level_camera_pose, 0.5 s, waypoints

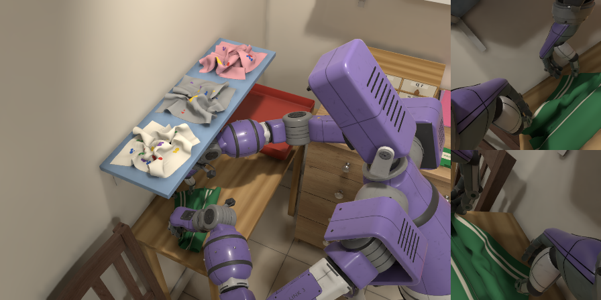R -194 1129 850, -1 100 0, -99 -1 -13, 35, tips 15 22 124, 21 72 125, 4 72 125, -13 73 121. L -174 1099 690, -18 98 9, 87 20 -45, 0, tips 16 -46 122, 21 -57 125, 4 -54 124, -12 -51 122. Base. Camera 1168, -3 73 68, 100 4 0
R452782463499600500401499487035t500500500i500500500m500500500r500500500 L456775422482598509587520455000t500500500i500500500m500500500r500500500 B500500500

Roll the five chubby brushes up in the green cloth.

R449788462499600500401499487036t500499500 Lt501488495i499512496m501503499
